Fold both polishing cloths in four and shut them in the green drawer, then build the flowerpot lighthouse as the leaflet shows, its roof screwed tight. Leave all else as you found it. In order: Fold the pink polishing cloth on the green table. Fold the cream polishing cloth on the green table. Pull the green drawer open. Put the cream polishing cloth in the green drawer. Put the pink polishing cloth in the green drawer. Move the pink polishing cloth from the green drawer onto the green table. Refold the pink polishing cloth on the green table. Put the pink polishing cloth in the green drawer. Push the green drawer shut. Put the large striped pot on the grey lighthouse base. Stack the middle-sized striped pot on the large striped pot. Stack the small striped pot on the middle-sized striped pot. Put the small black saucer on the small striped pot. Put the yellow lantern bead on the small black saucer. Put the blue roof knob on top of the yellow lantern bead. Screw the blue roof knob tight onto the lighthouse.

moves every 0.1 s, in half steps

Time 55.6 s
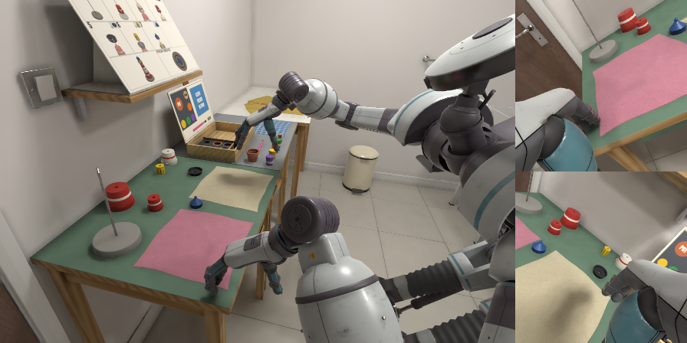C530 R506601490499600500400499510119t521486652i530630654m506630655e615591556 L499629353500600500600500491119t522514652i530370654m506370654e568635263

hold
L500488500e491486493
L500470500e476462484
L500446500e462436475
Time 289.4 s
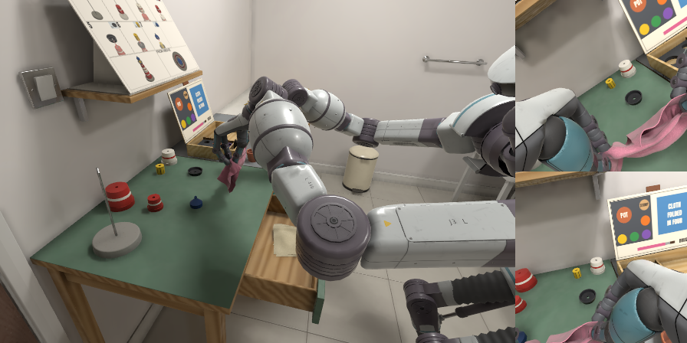C530 R495595489467578447421507561000t522551653i529568655m506564655e632604538 L486598451500600501597500476000t521453654i530434655m506432654e535576337

R568498491491486473500 L576496481e500506475
R574498491490486469500 L581496477
R574498489490484469500e517474516 L581496477498500499500
R574500489490484469500e516476514 L577498478
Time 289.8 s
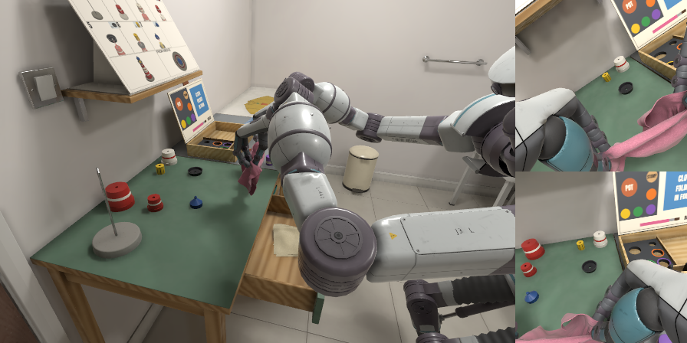C530 R512595487489579439418528551000t522551653i529568655m506564655e636599541 L503597446499600500597501476000t521453654i530434655m506432654e535578331

R570500490488486470500e513482511 L572496482
R554500492492488475500 L557498488
R536500497496492483500 L539500490
R518500497498494490500 L519500495
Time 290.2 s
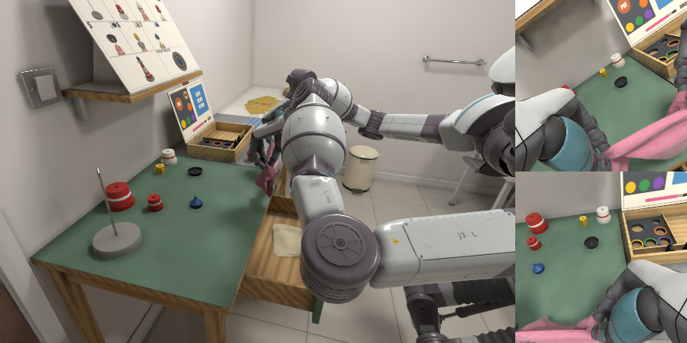C530 R523595485505576435420542544000t522551653i529568655m506564655e639597543 L514596444499600500597501476000t521453654i530434655m506432654e536579328

hold
hold
hold
hold
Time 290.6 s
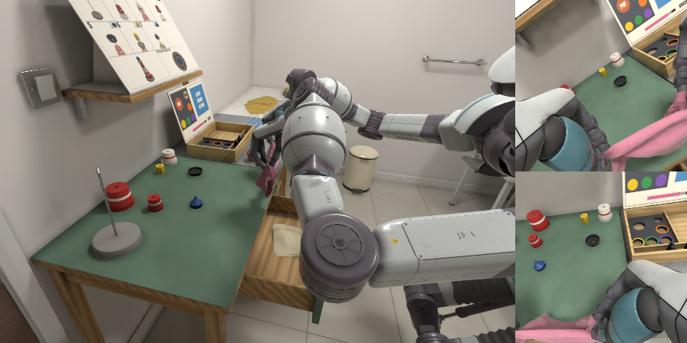C530 R523595485506576435420543543000t522551653i529568655m506564655e639597543 L514596444500600500597500476000t521453654i530434655m506432654e536579328

hold
hold
hold
hold
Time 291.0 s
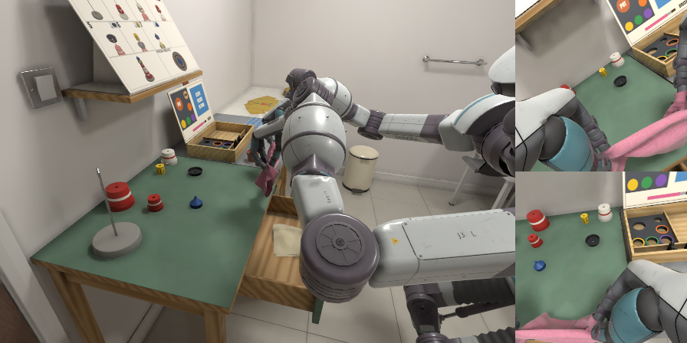C530 R523595485506576435420543542000t522551653i529568655m506564655e639597543 L514596444500600500597500476000t521453654i530434655m506432654e536579328

hold
hold
hold
hold
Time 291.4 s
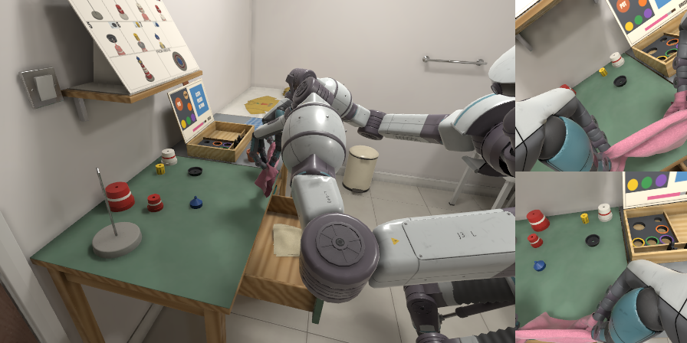C530 R523595485506576435420543542000t522551653i529568655m506564655e638597543 L514596444500600500597500476000t521453654i530434655m506432654e536579328

hold
hold
hold
hold
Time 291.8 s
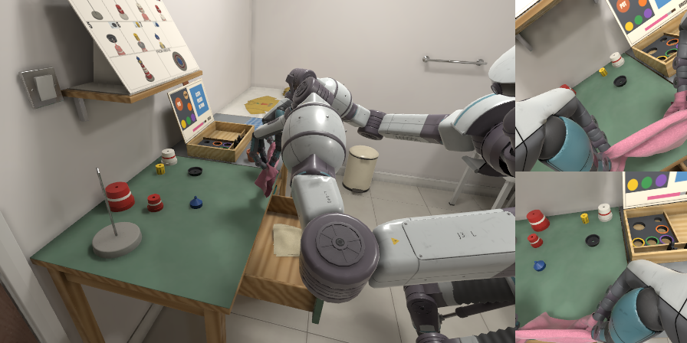C530 R523595485506576435420543542000t522551653i529568655m506564655e638597543 L514596444500600500597500476000t521453654i530434655m506432654e536579328

hold
hold
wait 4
R524504488504500499500 L523506486501500506500
R547508474506502500500 L547512474503500512500
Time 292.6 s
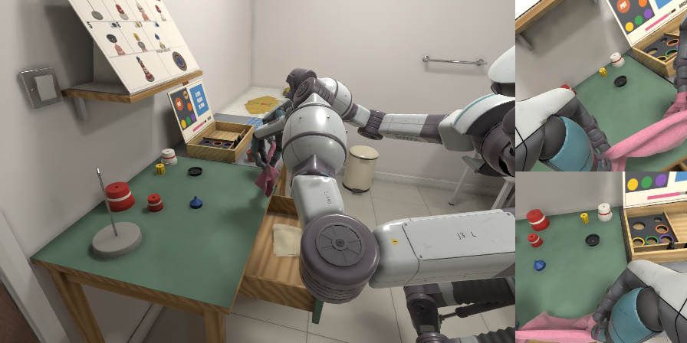C530 R525595484506576436420543543000t522551653i529568655m506564655e640596544 L515597443499600500597501476000t521453654i530434655m506432654e536580327

R565512463511502501500 L567516462504500516500e504510460
R570518459513502501500 L571520461504500516500e502484450
R556538467512502505500 L554544470503500514500e503488456
R530558482512504507500 L529560484502500510500e506514474
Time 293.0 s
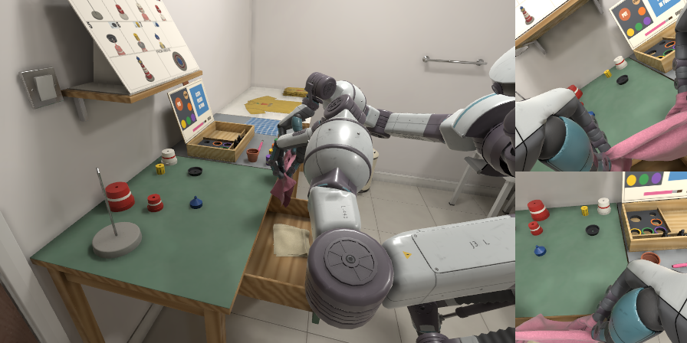C530 R538600476502582442420536548000t522551653i529568655m506564655e649596547 L528602435486599504596514476000t521453654i530434655m506432654e537580318

R495560497510506508500 L494562500498500500500e505528488
R465546507508506508500 L463548509497500495500e503520495
R447528511506504507500 L443530512498500490500e502508500
R439516513506504507500 L436516514499500488500e500500506
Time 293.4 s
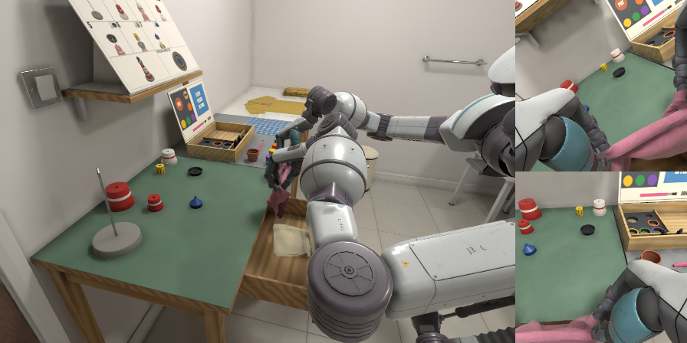C530 R532610477496585448420529553000t522551653i529568655m506564655e650600546 L523613437489599502596512476000t521453654i530434655m506432654e537584317

R438510516506504507500 L434508517498500486500
R440514515505504505500 L434510517497500486500
R438514516505504505500 L434514517497500488500
R438518516503502505500e467508484 L434516517497500488500
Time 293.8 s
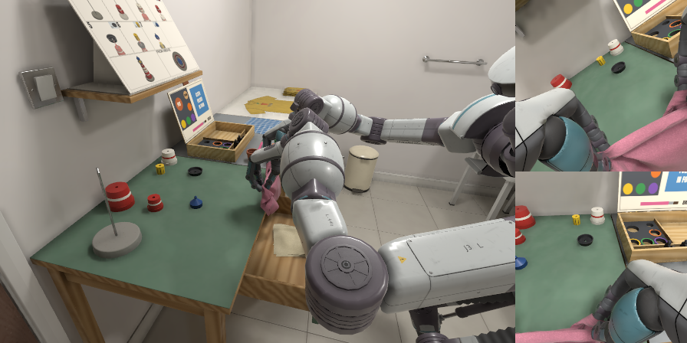C530 R519613481491587451421524556000t522551653i529568655m506564655e641603542 L509615440499600500597501476000t521453654i530434655m506432654e537584320

R440520515503502505500e469506485 L436520516499500488500
R442522515503504505500 L436520516499500490500
R444524514503504505500 L438522516500500492500
R442522515 L440520515498500492500
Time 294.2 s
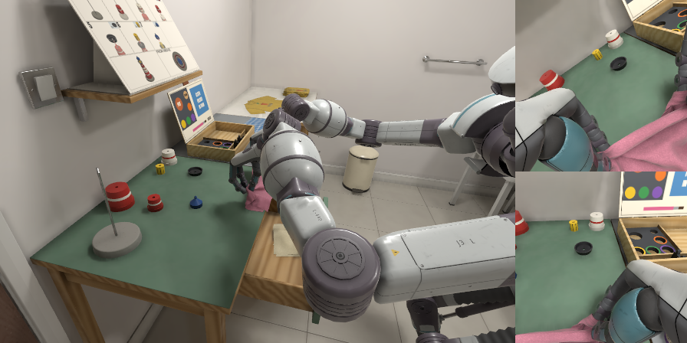C530 R506618484488587453421520558000t522551653i529568655m506564655e634605538 L496620443507600498597493476000t521453654i530434655m506432654e537585326

R444520514503502503500 L442520515499500494500
R444520514503502503500 L442518515499500496500
R446520514503502503500 L442518515501500496500
R445520512503502503500 L442518517501500496500
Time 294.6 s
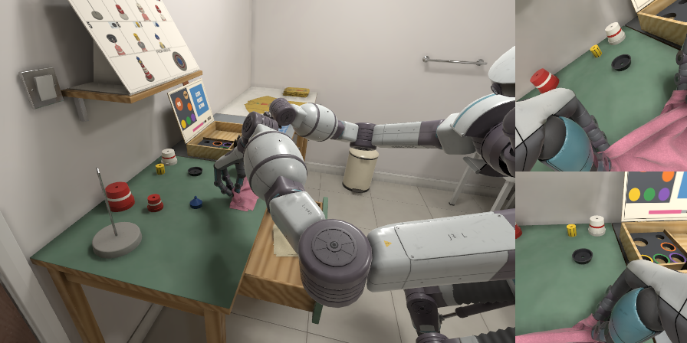C530 R494622487486588454421518559000t522551653i529568655m506564655e626607533 L484625446512599497596487476000t521453654i530434655m506432654e537586333

R452518512503502503500e473500484 L448516513
R459514510503502503500 L457512511500500500500
R477506508 L475506506
hold
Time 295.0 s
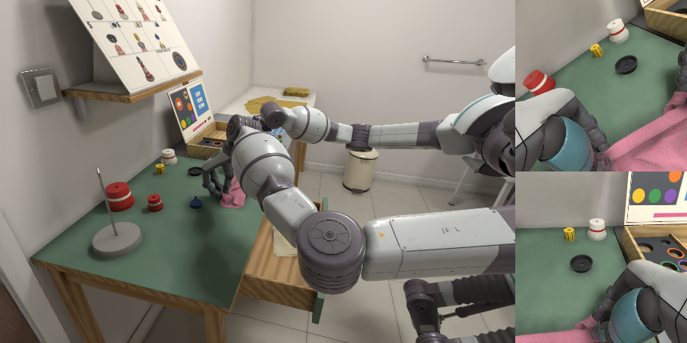C530 R485625489485588456422517560000t522551653i529568655m506564655e621607530 L475628448514599496596485476000t521453654i530434655m506432654e537586338

hold
hold
hold
Rt500513496i500492497 Li500509497m500503499
Rt500505498i500498499m500501499 Lt501492497i500503498m500498499
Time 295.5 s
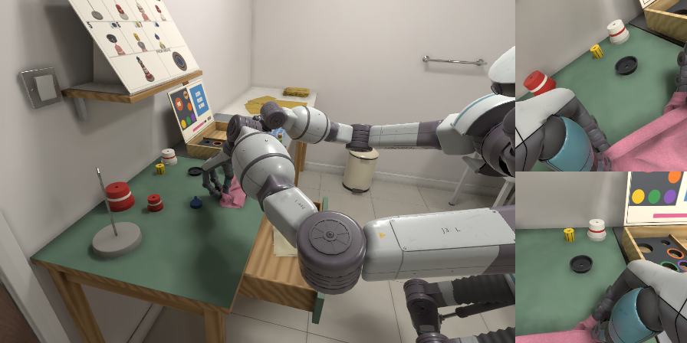C530 R485625489484588456422516560000t522551653i530568655m506564655e621608530 L475628448513599497596486476000t521453654i530434655m506432654e537586338

Rt499491500i500508500m500512500 Lt501505499i500491500m500490500
Rt499482500i500515500m500515499 Lt500514499i500484500m500486500
Rt499480500i500516500m500513499 Lt500517500i500483500m500486501
Rt500486500i500510500m500511500
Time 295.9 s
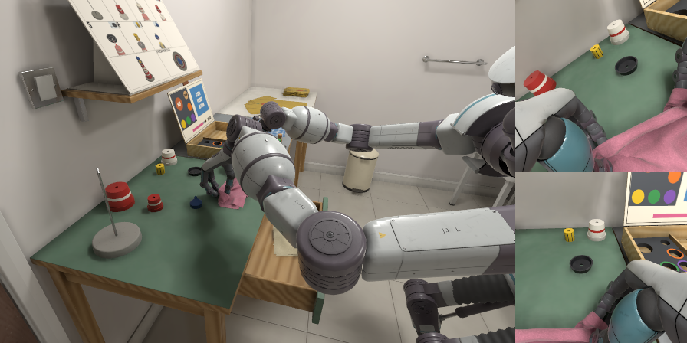C530 R485625489484588456422516560022t521537653i530581655m506578654e621608530 L475627448513599497596486476023t521463653i530421655m506419654e537586338

Rt500494500 Lt500505501
Rt500499500 Lt500501500m500499500
hold
hold
R500498500
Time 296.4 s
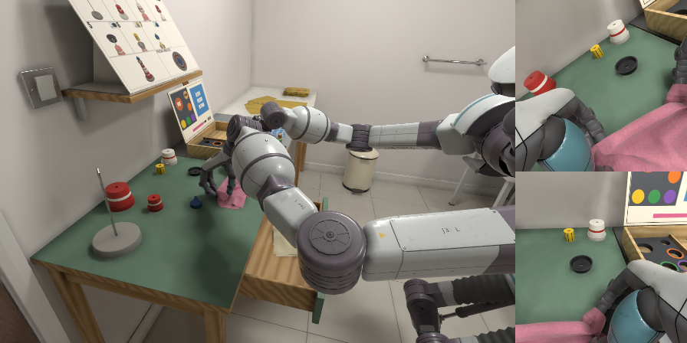C530 R485625489484589456422516560032t521532653i530585655m506584654e621608530 L475627448513599497596486476032t521468653i530416655m506415654e537586338

R499478504 L498492500
R498458509t500499500i500501500m500502500 L498482500
R500448506504494501500t500495500i500505500m500505500 L498472500
R502452501508486500500t500492500i500508500m500508500 L500472500
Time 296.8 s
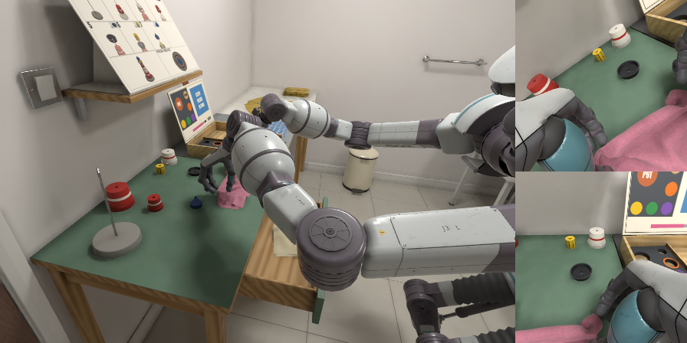C530 R485617490485589457420515558037t521529653i530587655m506587654e620605531 L475623449513599497596486476032t521468653i530416655m506415654e536584338

R503462495512476499500t500489500i500510500m500510500 L500472498
R503474489514470498500t500491500i500508500m500509500 L503472495500500502500
R507484486516468500500i500505500e493478504 L510472491501500506500
R507486486516466500500e495478505 L517476485502500510500
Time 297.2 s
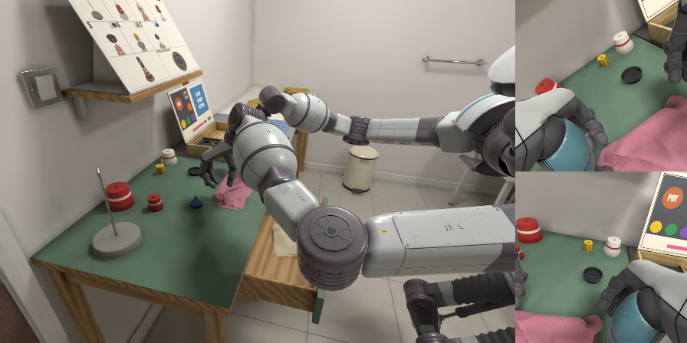C530 R487612489494594466409509540057t521519653i530596655m506597654e617600531 L476617447510599497597489476032t521468653i530416655m506415654e536582337

R507488486515466500500 L526480479503500514500
R506492484513466501500 L531486476504500516500
R506496484511466503500 L533490475504500516500e502500450
R507498486511464503500 L534492473504500516500
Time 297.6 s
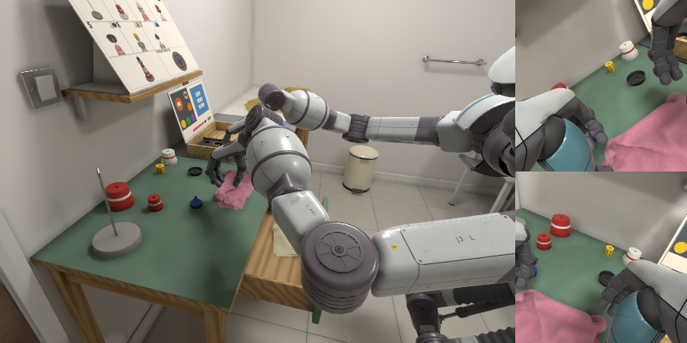C530 R488610486500597475401505516058t521519653i530597655m506598654e616597531 L482614442498600500597502476032t521468653i530416655m506415654e536583327

R507498488509464504500 L534490473504500516500
R507498488507464504500 L535490475504500516500
R507500488507464504500 L533492475504500516500
R505502488507464502500 L532492473504500516500
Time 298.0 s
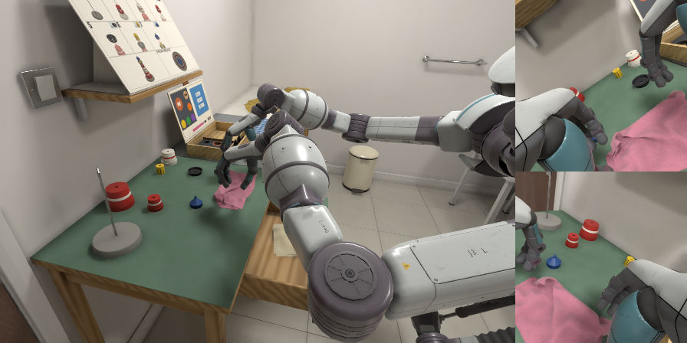C530 R490610483503598482401501489058t521519653i530597655m506598654e616597531 L489612437486599504596515476032t521468653i530416655m506415654e537585317

R505504488507466502500 L534492473504500517500
R505504488505466505500 L535492475504500517500e509502461
R507504488505464505500 L535496475502500516500
R508502490505464503500 L535496475502502516500
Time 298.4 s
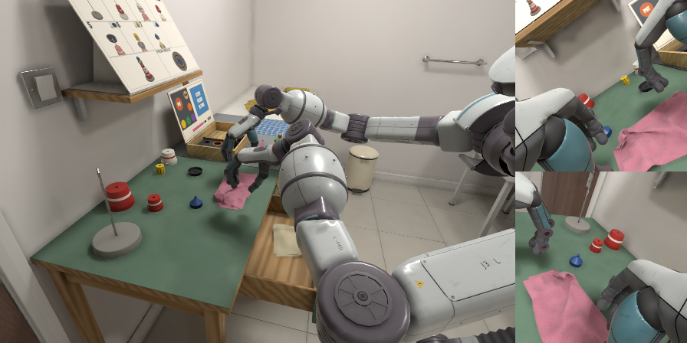C530 R492611481504599488407499464058t521519653i530597655m506598654e615597530 L496610431473596507593528477032t521468653i530416655m506415654e539586308

R506506490505464503500 L537500474504500516500
R505506488505464503500e488494495 L535500475504500516500
R505506488505464503500 L535500475504500516500
R506504490505464503500 L537502474504500516500e510508468
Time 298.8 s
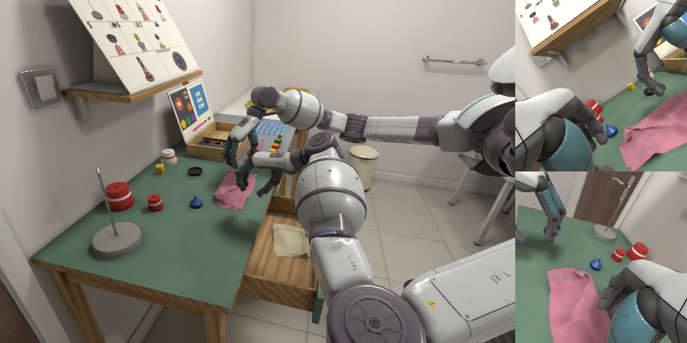C530 R493612479504600493420499440058t521519653i530597655m506598654e612596529 L504610426461592510589540478032t521468653i530416655m506415654e542589301

R506506490503462503500 L539504474504500517500e511506470
R506506490503462503500 L537504474504500517500
R506506490503464503500 L536506472504500516500
R506506490503464503500 L537506474504500516500
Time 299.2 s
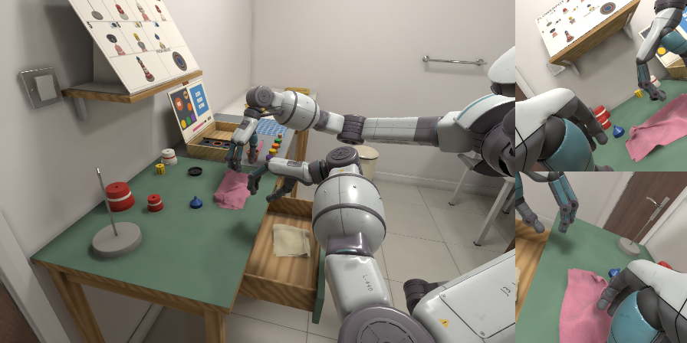C530 R494614477502600497440499420058t521519653i530597655m506598654e609597526 L511610420450585514583552479032t521468653i530416655m506415654e545591294

R506506492502464501500 L537508474502500516500
R506506492502464501500 L533506477502500516500e512510481
R504506491502464501500 L528506480503498514500e508506483
R504506493502466501500 L523506484503498512500
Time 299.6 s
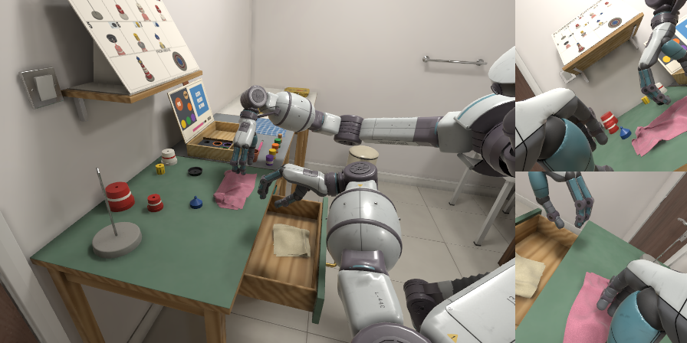C530 R495615475500600499464499407058t521519653i530597655m506598654e605596523 L518611416440579515576562481032t521468653i530416655m506415654e547594289

R503506495502472501500 L517504487502500508500
R503504495500480502500 L512502491501500504500
L505500497500500502500
L502500500
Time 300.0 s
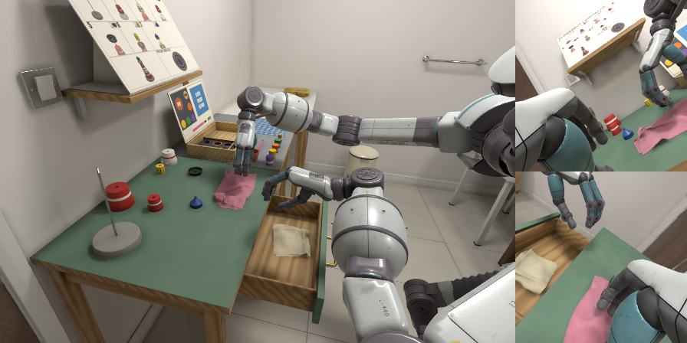C530 R496616474499600500475499403058t521519653i530597655m506598654e602596521 L520611414438577516574564482032t521468653i530416655m506415654e549596288

hold
hold
R493506479t500502500i500498500m500498500
R484510454502498500500
R474516430501498498500e467500467
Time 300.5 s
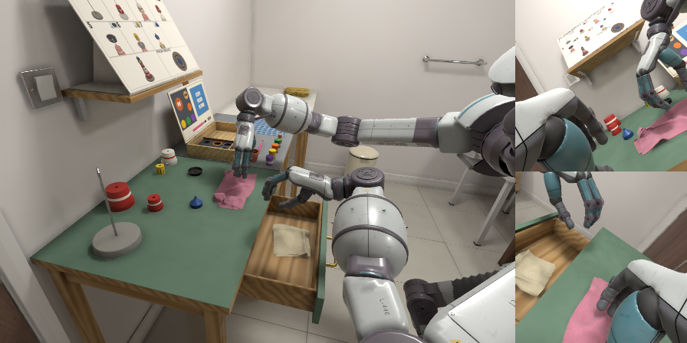C530 R494617470499600500475500403055t521520653i530595655m506596654e600597518 L520611414438577516574564481032t521468653i530416655m506415654e549596288

R469516419e461500460
R468518413e462504456
R469522419
R476530440
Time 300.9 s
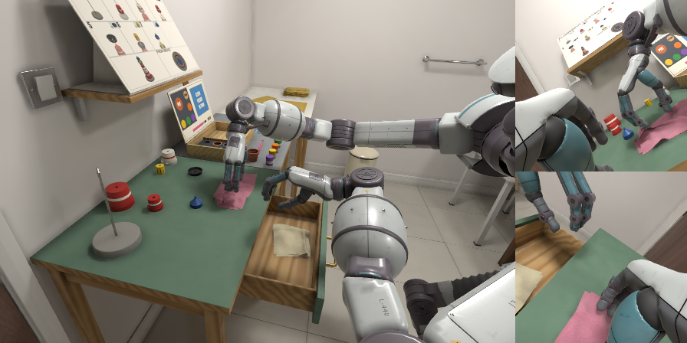C530 R487621452501600500476500403054t521521653i530595655m506596654e592597509 L520611414438577516574564482032t521468653i530416655m506415654e549596288

R487534464
R494534483
R497528497
R500518500500498500500
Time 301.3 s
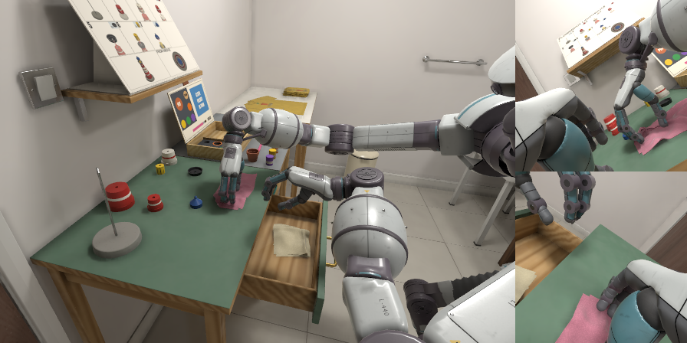C530 R485628447500600500476500403054t521521653i530595655m506596654e590600506 L520611414438577516574564481032t521468653i530416655m506415654e549596288

hold
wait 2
R500502500
R500504500i500501500
R500506500
